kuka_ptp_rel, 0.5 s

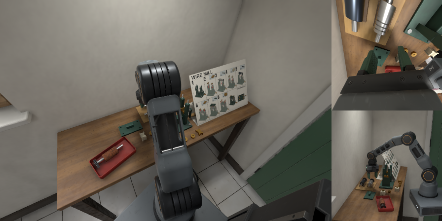R joints 29 29 97 0 55 46, 476 -230 881, -1 0 -100, -96 -26 1, 53. Torso joints 414. Base. Head -45 46. Camera -3 109 1443, 49 -49 -72, -71 -70 0

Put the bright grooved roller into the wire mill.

PTP_REL {A1 4.42, A2 7.07, A3 -8.99, A4 0.42, A5 2.02, A6 26.27}
